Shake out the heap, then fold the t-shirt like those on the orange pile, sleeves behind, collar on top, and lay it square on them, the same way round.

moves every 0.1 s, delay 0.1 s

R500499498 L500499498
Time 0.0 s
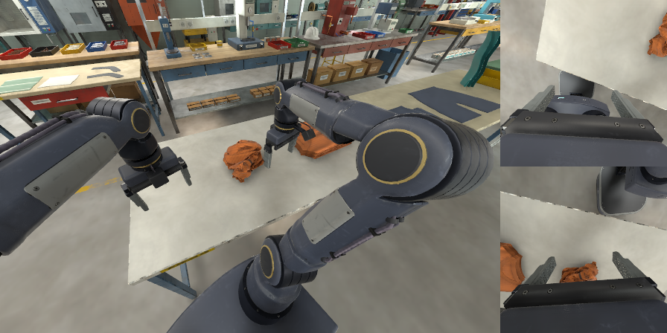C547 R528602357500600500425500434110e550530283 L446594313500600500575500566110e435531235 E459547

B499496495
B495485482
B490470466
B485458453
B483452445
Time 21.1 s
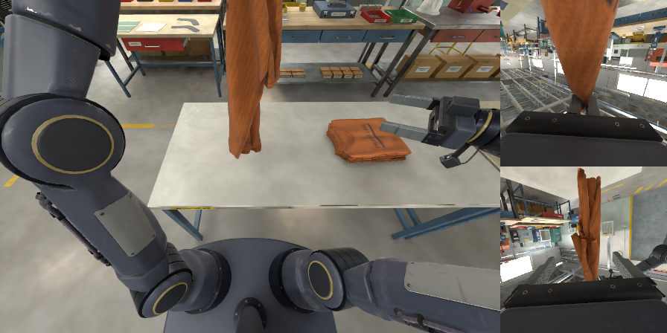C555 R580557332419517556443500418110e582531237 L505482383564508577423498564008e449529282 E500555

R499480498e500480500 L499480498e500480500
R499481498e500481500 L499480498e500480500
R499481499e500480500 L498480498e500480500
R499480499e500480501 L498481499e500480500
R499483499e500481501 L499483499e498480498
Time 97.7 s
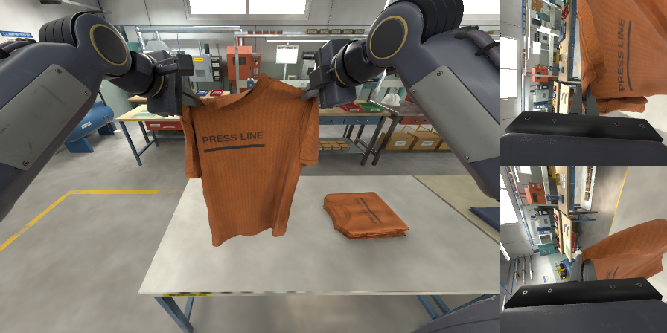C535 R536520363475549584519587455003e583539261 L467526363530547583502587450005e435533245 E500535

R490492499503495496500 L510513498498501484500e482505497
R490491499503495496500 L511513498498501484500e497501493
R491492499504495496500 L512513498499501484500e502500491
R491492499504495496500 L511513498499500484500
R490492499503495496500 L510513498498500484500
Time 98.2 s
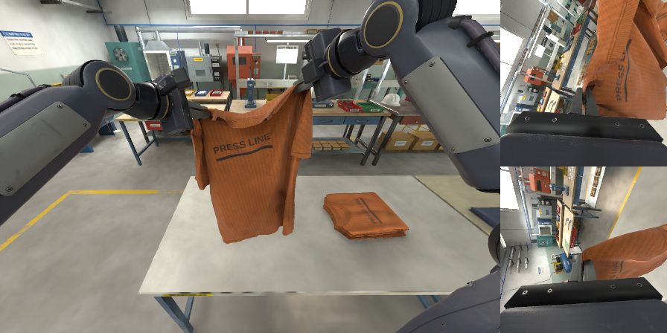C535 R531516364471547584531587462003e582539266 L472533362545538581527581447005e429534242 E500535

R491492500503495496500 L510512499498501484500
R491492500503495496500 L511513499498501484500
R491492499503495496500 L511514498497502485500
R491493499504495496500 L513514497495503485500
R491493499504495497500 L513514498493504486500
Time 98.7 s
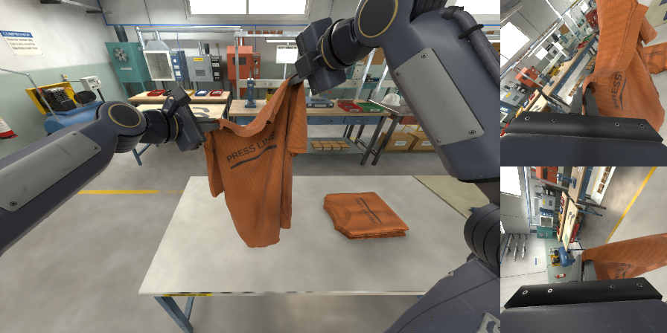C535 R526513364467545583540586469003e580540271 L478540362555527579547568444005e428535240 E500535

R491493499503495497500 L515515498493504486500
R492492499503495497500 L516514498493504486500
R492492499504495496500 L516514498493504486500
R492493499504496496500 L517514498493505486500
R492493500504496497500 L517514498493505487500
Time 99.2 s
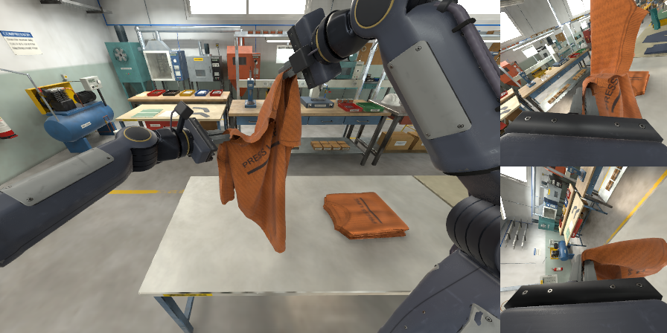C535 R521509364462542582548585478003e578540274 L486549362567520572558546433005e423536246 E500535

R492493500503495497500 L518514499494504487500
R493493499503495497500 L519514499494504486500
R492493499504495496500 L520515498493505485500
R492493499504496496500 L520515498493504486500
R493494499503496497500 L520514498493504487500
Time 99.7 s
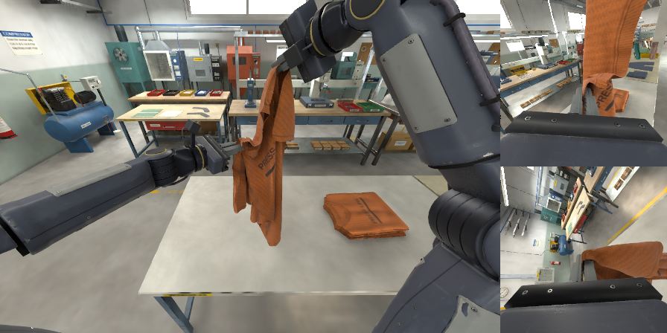C535 R516506365457540581556582489003e575541278 L497558362577509563561518423005e416540256 E500535

R495495499503496498500 L516511499494504489500e482516528
R496496498503497498500 L512508499496503492500e485515524
R498497498 L506504498498501496500
hold
hold
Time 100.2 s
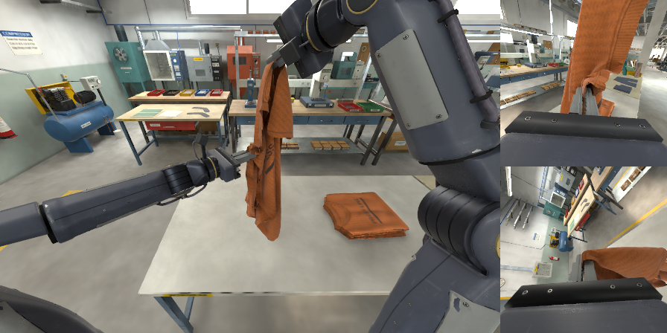C535 R514504365455538581560580496003e574541279 L505563362581500558558500419005e408546268 E500535

hold
L500499500
hold
hold
hold
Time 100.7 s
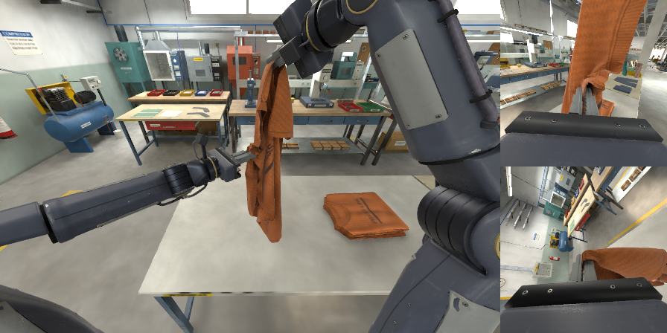C535 R514504365455538581560580496003e574541279 L505563362581500558558500419005e408546269 E500535

L500499498500500500514
hold
hold
L501500499
hold
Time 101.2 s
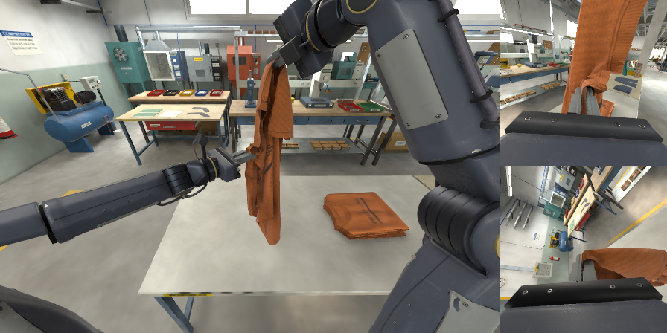C535 R514504365455538581560580496003e574541279 L505563362581500558558500419008e408546268 E500535

hold
L500499498500500500519
hold
hold
hold
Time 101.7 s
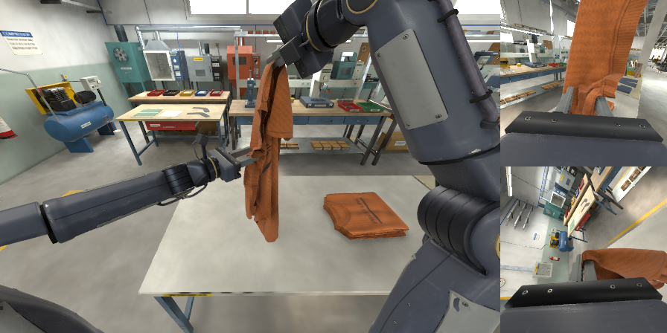C535 R514504365455538581560580496003e574541279 L505563362581501558558500419038e408546268 E500535

L500499499500500500518
hold
hold
hold
hold
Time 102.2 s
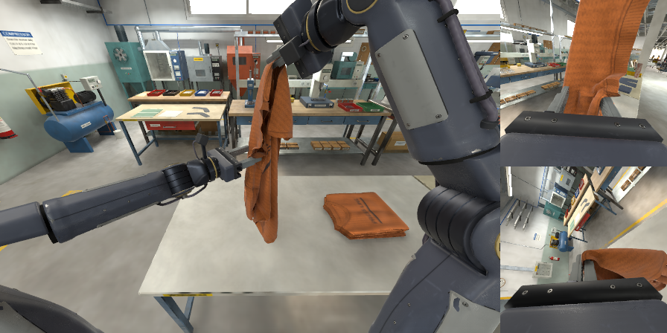C535 R514504365455538581560580496003e574541279 L505563362581501558558500419056e408546269 E500535

hold
hold
hold
hold
hold
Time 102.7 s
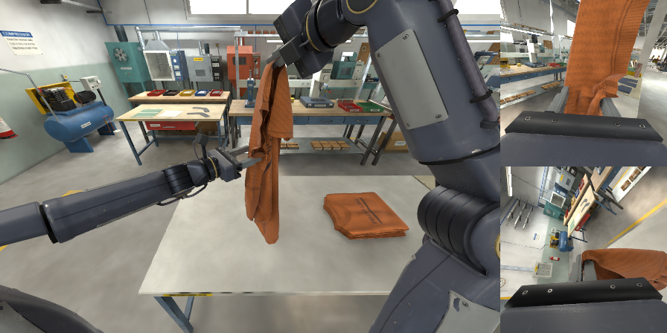C535 R514504365455538581560580496003e574541279 L505563362581501558558500419056e408546269 E500535

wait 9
L495500495
L489500490501499500500
L482501485
L478503482500498500500
L478507481500498500500
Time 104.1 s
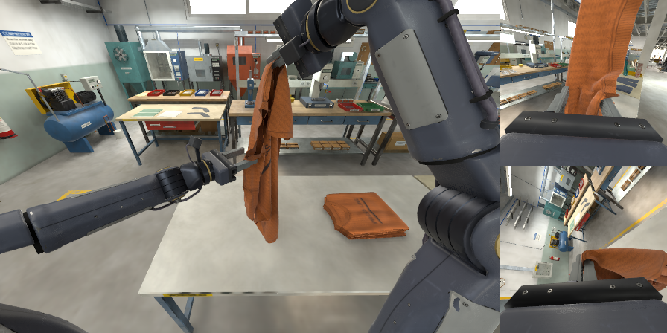C535 R514504365455538581560580496003e574541279 L501564359581500559559500419056e410543261 E500535

L480511482500498500500
R500499499 L482516484500498500500
L486521485500498500500
L491525488500498500500
L494526491500498500500
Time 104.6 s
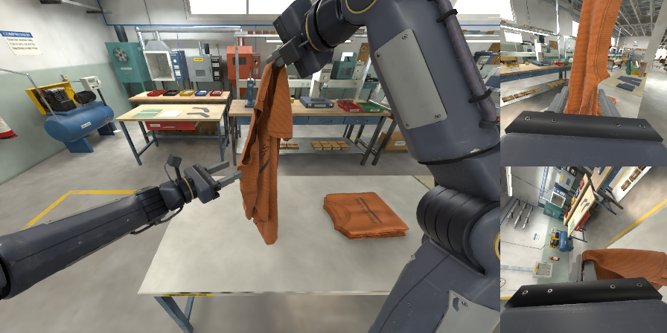C535 R514504365455538581560580496003e573541280 L489572350578500563563500422056e423536246 E500535

L497523494
L498517496
L500508497500500500500
L501501498
hold
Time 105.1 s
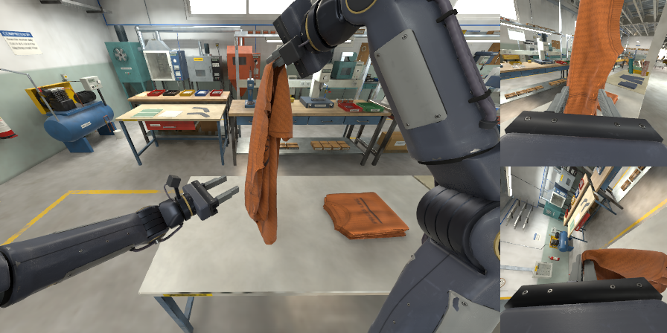C535 R514504365455538581560580496003e574541279 L488582347577500564564500423056e419538249 E500535

hold
hold
hold
hold
hold
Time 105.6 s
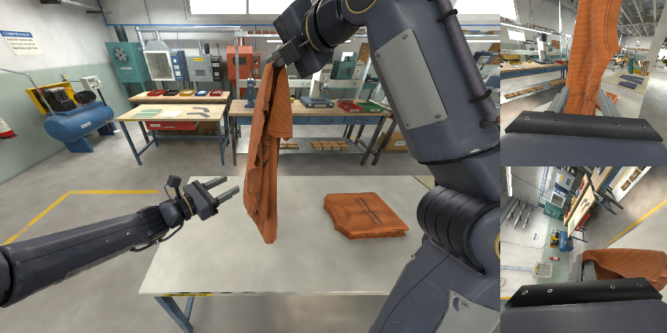C535 R514504365455538581560580496003e574541279 L488582347577500564564500423056e419538249 E500535

hold
hold
hold
hold
hold
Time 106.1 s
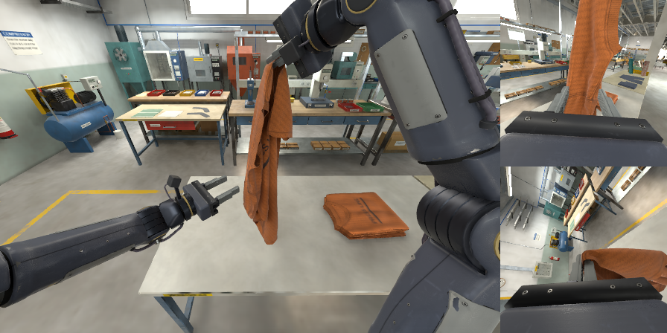C535 R514504365455538581560580496003e574541280 L488582347577500564564500423056e419538249 E500535

hold
hold
hold
L504500497500497500500
L509502495500494500500
L514504493501490500500
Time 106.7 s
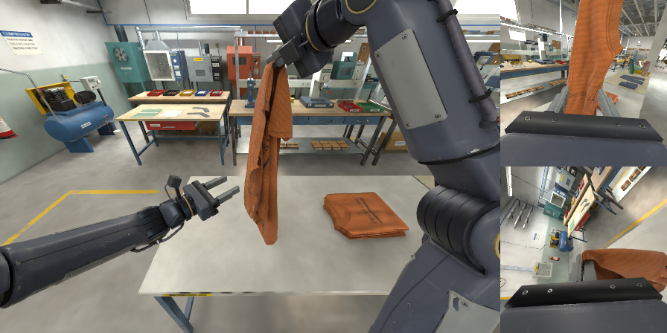C535 R514504365455538581560580496003e574541279 L488582347576500565565500424056e420538249 E500535

L516505493501488500500
L511505495499491500500
L504502497e502499501
L500500499e504498500
Le503499500
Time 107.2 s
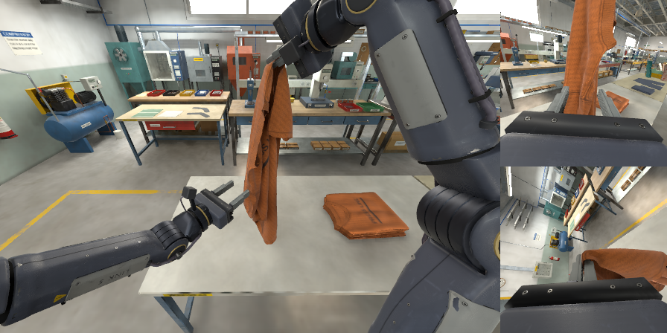C535 R514504365455538581560580496003e574541280 L494585345565500576576500435056e421537249 E500535

hold
hold
hold
hold
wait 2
Le503499499
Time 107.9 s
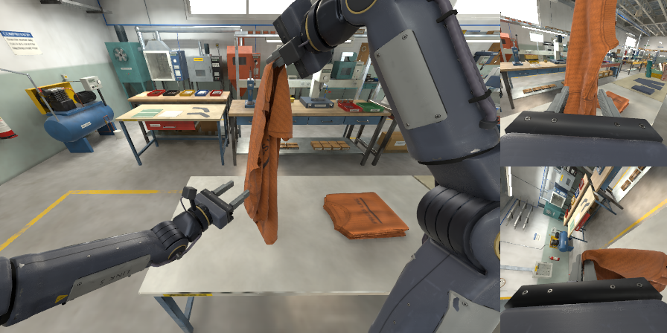C535 R514504365455538581560580496003e574541280 L494585345565500576576500435056e421537249 E500535

hold
hold
hold
hold
hold
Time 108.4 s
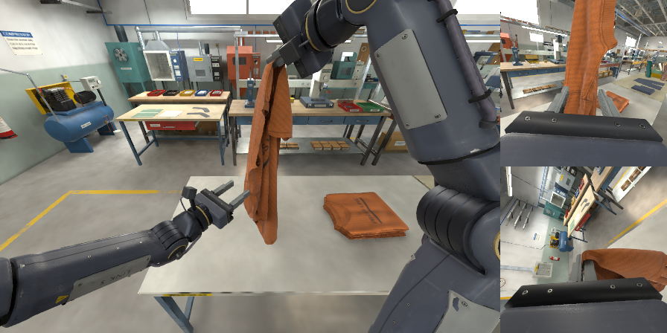C535 R514504365455538581560580496003e574541280 L494584345565500576576500435056e422536248 E500535

hold
Le504498500
hold
hold
R500499498500499500500
hold
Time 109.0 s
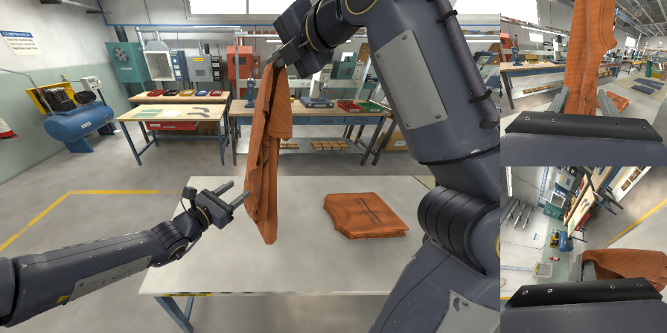C535 R514504365455538581560580496003e574541279 L494585345565500576576500435056e423536248 E500535

hold
Le504499499
hold
hold
hold
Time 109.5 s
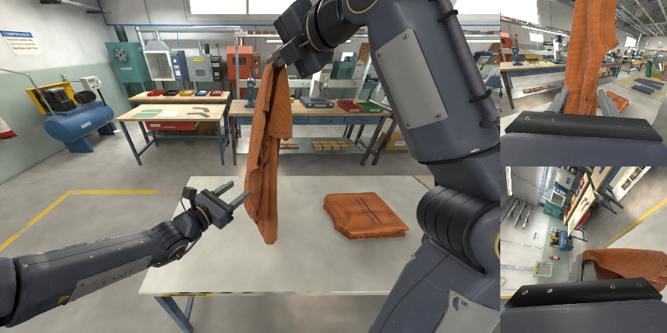C535 R514504365454538580560580496003e574541280 L494585345565500576576500435056e423536248 E500535

Le504499499
hold
hold
L504502499500498500500e517495499
L507503499500493500500e536490494
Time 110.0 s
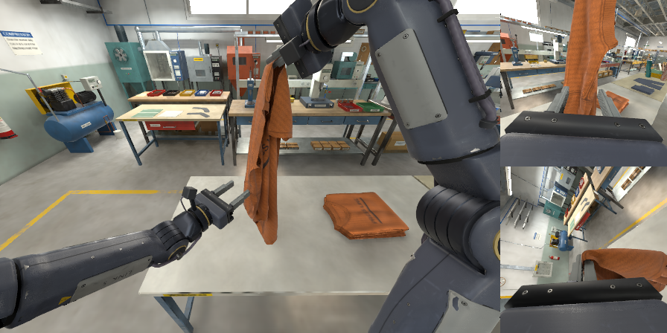C535 R514504365454538580560580496003e574541280 L494585345565500576576500435056e424536248 E500535

L511501498501490500500e550488488
L511500498501489500503e556491485
L509501499500491500500e556495485
L507503500500492500500e569501481
L507503500500493500500e587511474
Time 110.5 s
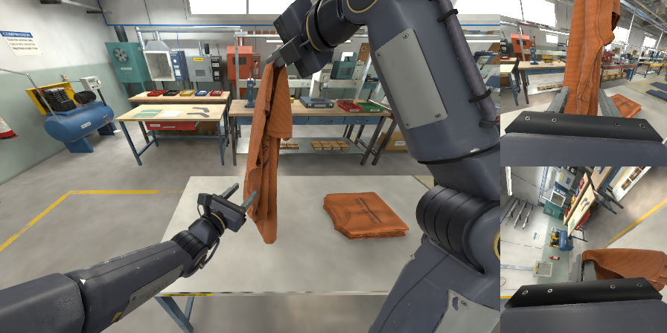C535 R514504365454538580560580496003e573541280 L499586345552501586586500448058e449532242 E500535

L509501505501495500500e578517483
L511500514e551514503
L508502518e528508514
L504502515e514503514
L502501508
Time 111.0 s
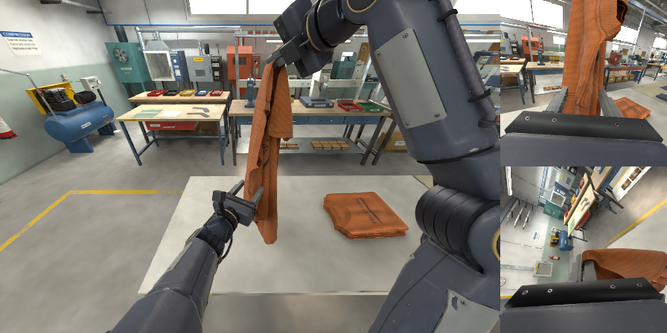C535 R514504365454538580560580496003e573541280 L503587351546500589589500454059e481537239 E500535

hold
hold
hold
hold
hold
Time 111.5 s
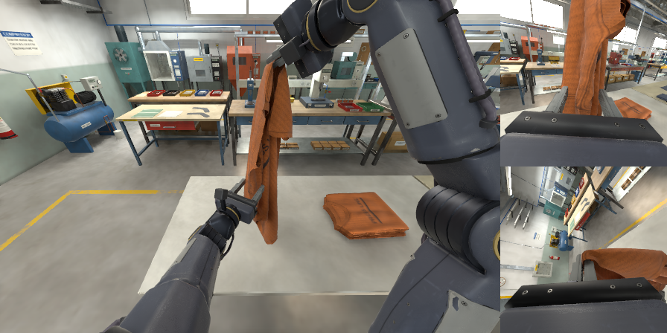C535 R514504365454538580560580496003e573541280 L504588353547500589589500453059e483538241 E500535

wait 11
L499499499500500500485
hold
hold
hold
hold
hold
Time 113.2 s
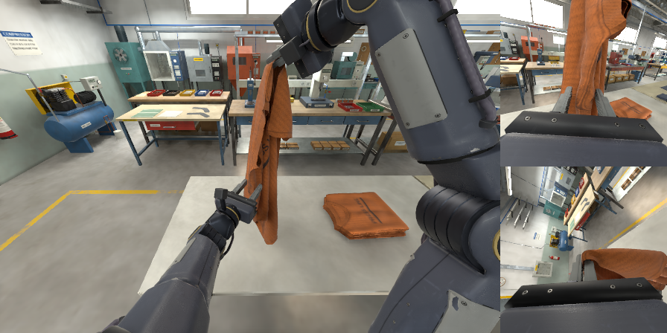C535 R514504365454538580560580496003e573541280 L504588353547500589589500453044e483538241 E500535

L500499498500500500485
hold
hold
L499500499500500500490
L499500499500500500490
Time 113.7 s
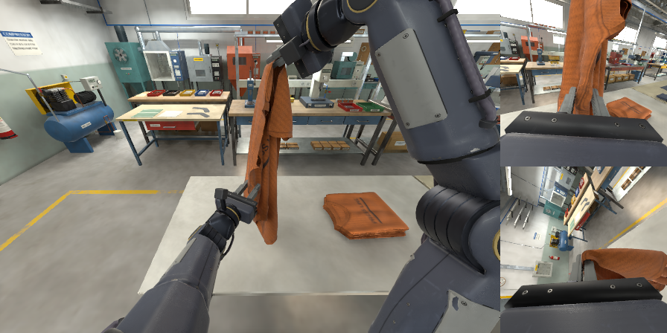C535 R514504365454538580560580496003e573541280 L504588353547500589589500453029e483538241 E500535

L499499499500500500495
hold
hold
hold
L500500499500500500493
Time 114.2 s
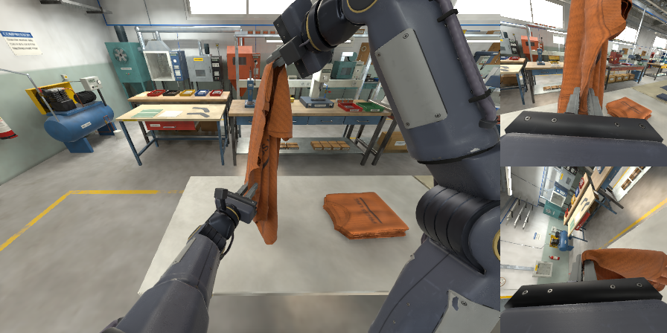C535 R514504365454538580560580496003e573541280 L504588353547500589589500453014e483538241 E500535

L500500499500500500493
L499499499500500500495
hold
hold
hold
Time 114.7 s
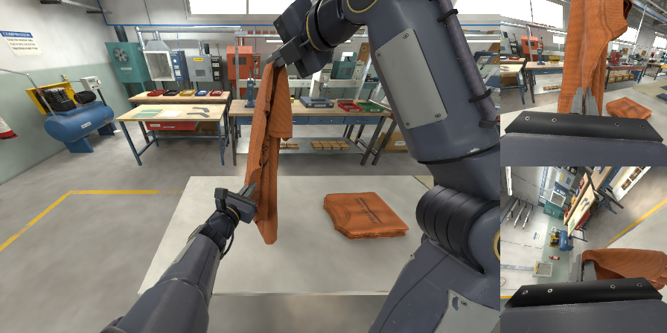C535 R514504365454538580560580496003e573541280 L504588353547500589589500453003e483538241 E500535

hold
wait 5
R502500498500501501500 L495494499501500502500e501501496
R504502498499503502500 L490487501502499505500e497499492
R507503497498504503500 L486480502503499508500e491497488
R509505497497504503500 L482475503503499510500e491498487
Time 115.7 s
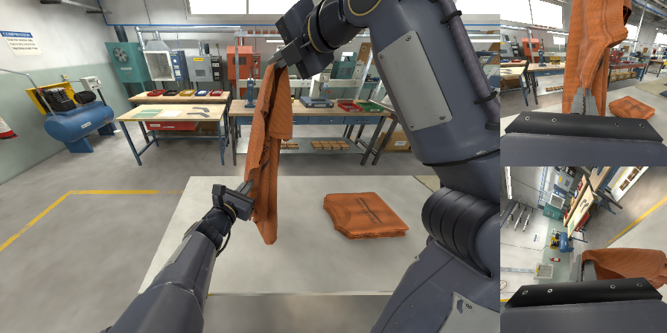C535 R515505365455538581558581494003e574541279 L501584354546501589589506454003e482538239 E500535

R510505497497504504500 L480473504503499511500e492499487
R511505498496505504500 L480472504503499512500e487497488
R511506498496505504500 L481473503504499512500e481495490
R511506497496506504500 L480472503504499513500e478495491
R511506497496506504500 L480472503504499513500e478496492
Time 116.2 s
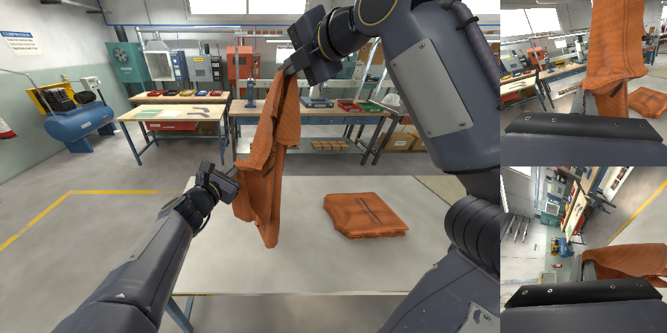C535 R521508365459540582551584484003e578540274 L492571356544506590586526456003e474536233 E500535

R511506497496506505500 L481473503504499514500e479497493
R510506498497505504500 L483475503503500515500e486498495
R510506498498504503500 L484477502501502515500e495500498
R510506497498504503500 L485478502501502515500
R510505497498504504500 L485479501501502516500
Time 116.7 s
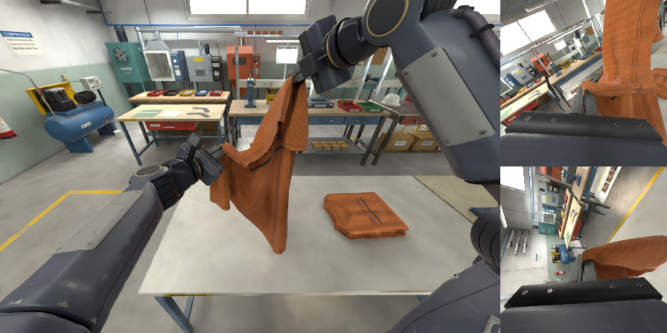C535 R528512364465543583542587473003e581540269 L481556359542514590573553457003e465534229 E500535

R509505498498504504500 L486480501501502516500
R509506497498504503500 L485480501500502516500
R509506497498504503500 L486481501500502515500
R509505498498505504500 L486480501501502516500
R509505498498504503500 L486480501501503516500
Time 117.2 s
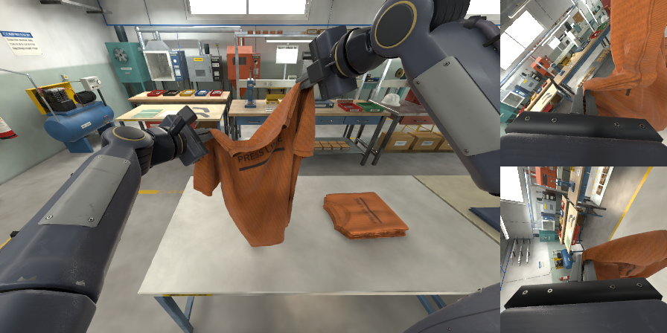C535 R533516364468544584533588467003e583539263 L473545360540526588553572455003e469535232 E500535

R508505497498504503500 L486481501500503515500e495497510
R508506497498504503500 L486482501501502515500e495497509
R508506497499504503500 L487482501501502515500e499498510
R508506498498504504500 L488482500501502516500
R508505498498504504500 L488483500501502516500
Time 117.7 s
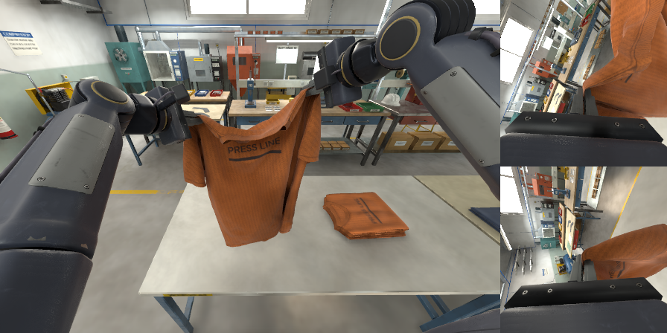C535 R537519363472545585526589462003e584538257 L467537361535535587530584454003e469534237 E500535

R508506498498504503500 L488484501501502515500
R508506498498504503500 L489484500501503515500
R507506498498504503500 L490484500501503516500
R506505497498504503500 L490485500501502515500
R506504498499504503500 L492488499500501512500
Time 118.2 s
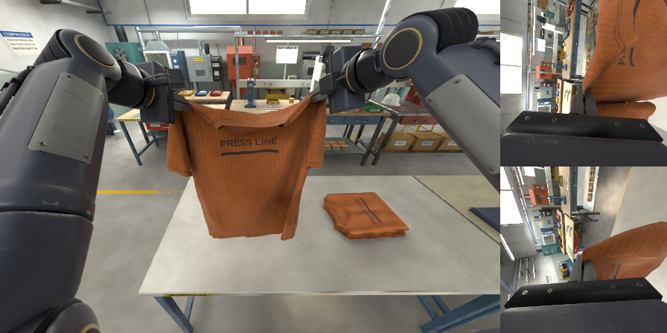C535 R542523363475546585517589457003e583537253 L461528362527544586501589454003e468533244 E500535

R504503498499503502500 L495492498500501509500
L498496498
R500500498 L499498499
hold
hold
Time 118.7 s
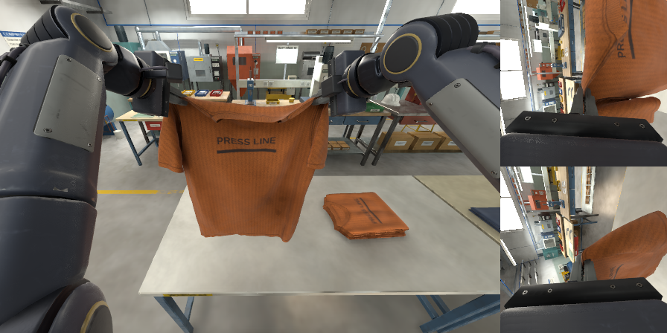C535 R544525363477547585512588454003e582537251 L459525363522547585488588454003e467533246 E500535

L499499498
hold
R499500500 L499500500
R500518526 L500518526500500501500e502501519
R500539556e516514549 L500540556e502503541
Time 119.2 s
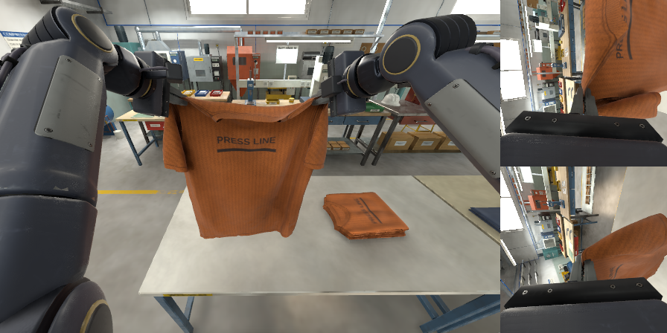C535 R544525363478547585512588454003e582537251 L458525363522547585488588454003e467533247 E500535

R499537553 L499537552e501504536
R498514520 L498514520e500502513
R499478469 L499479470e499497480
R501454433 L500455434e499496458
R500462444 L500463445e500499469
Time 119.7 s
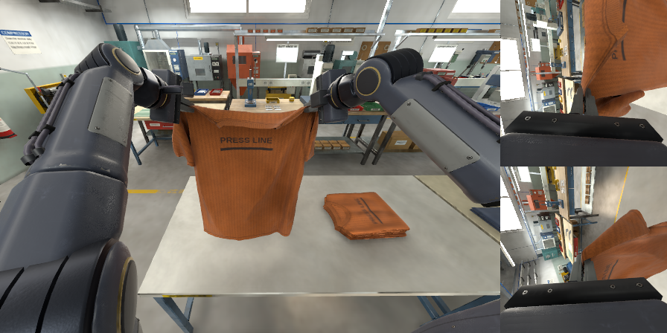C535 R543531371477547585512588455003e586540260 L458531371522547586488588455003e467533253 E500535

L499488482e500500493
R500521532 L499520532e499500519
R500543564 L500542563e500503541
R499536553 L499536551e500504535
R498513518 Le500502513
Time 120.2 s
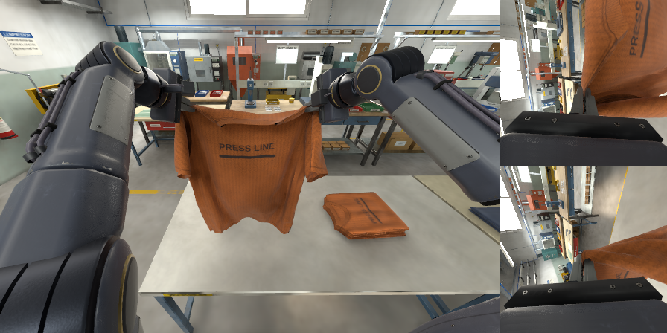C535 R544536378477548585512588454003e586540261 L458535378522548585488588454003e467533255 E500535

R500477468 L500479469
R501454434 L500455435e500496459
R500462445 L500463445e501499469
R499486479 L499486478e501500491
hold
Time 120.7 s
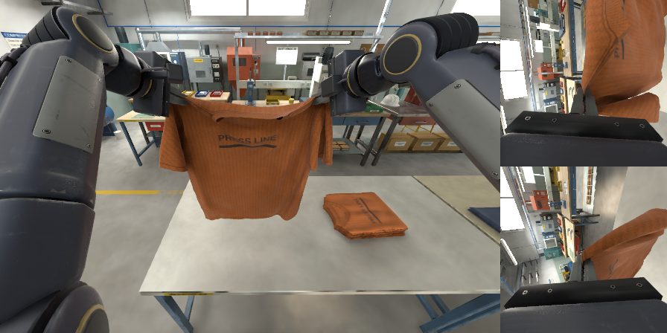C535 R544524363478546586512589456003e583537252 L459524363522546586488589455003e467533248 E500535

L500501505
hold
hold
hold
hold
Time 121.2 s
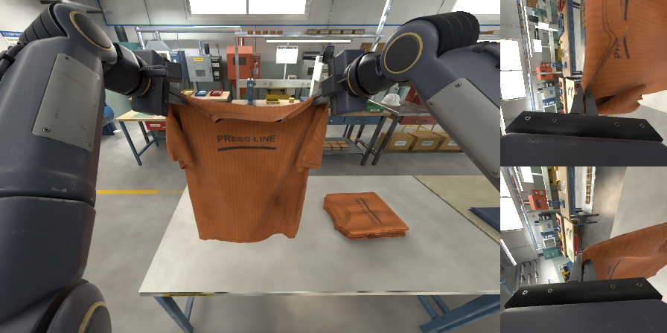C535 R544524363477547585512588455003e583537251 L458524362522547585488588454003e467533246 E500535

hold
R500500499 L499499500
L499499499
R500499499
hold
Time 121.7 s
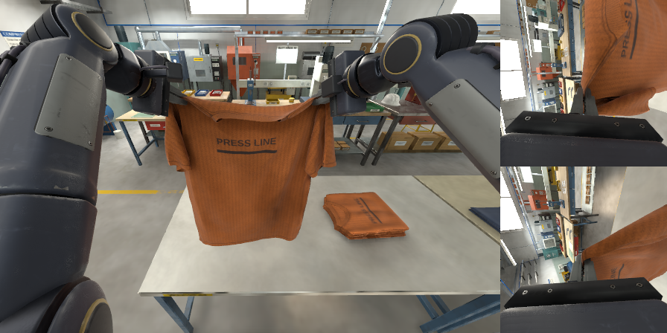C535 R544525363477547585512588454003e583537251 L458524363522547585488588454003e467533247 E500535

hold
hold
hold
hold
hold
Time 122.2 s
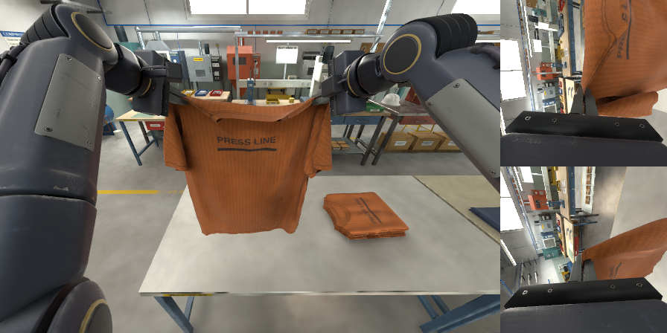C535 R544525363477547585512588454003e583537251 L458524363522547585488588454003e467533247 E500535

hold
hold
hold
hold
hold
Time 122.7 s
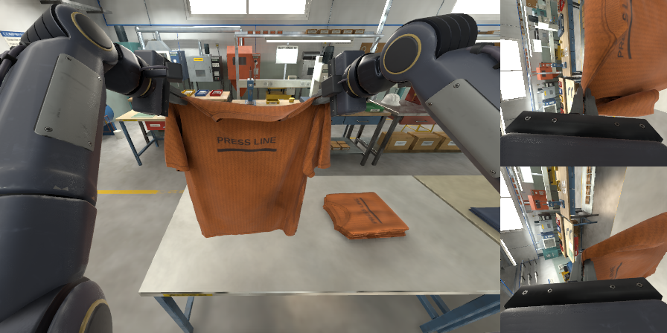C535 R544525363477547585512588454003e583537251 L458524363522547585488588454003e467533247 E500535

hold
hold
hold
hold
hold
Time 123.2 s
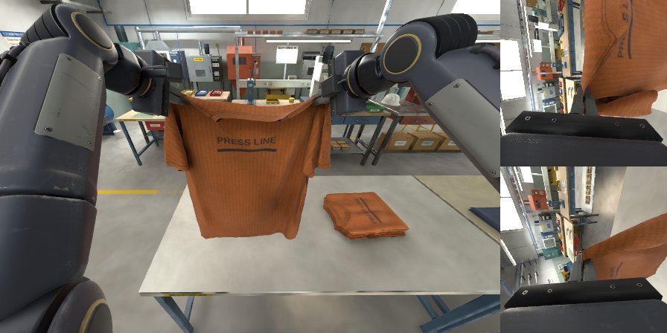C535 R544525363477547585512588454003e583537251 L458524363522547585488588454003e467533247 E500535

hold
hold
hold
hold
hold
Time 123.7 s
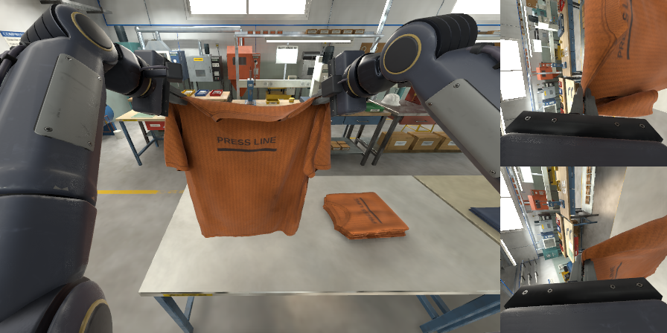C535 R544525363477547585512588454003e583537251 L458524363522547585488588454003e467533247 E500535

hold
hold
hold
B500500501
B501502506
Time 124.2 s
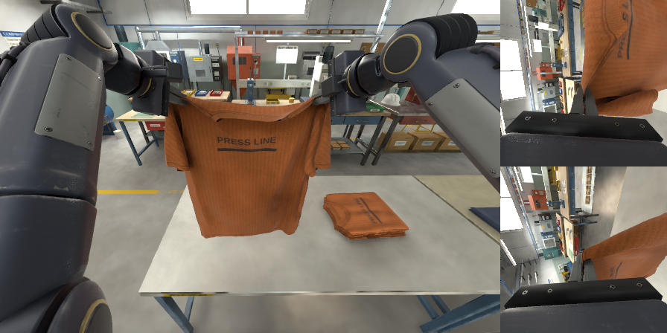C535 R544525363477547585512588454003e583537251 L458524363522547585488588454003e467533247 E500535

B503504516
B504506526
B506509535
B507511544
B508513552
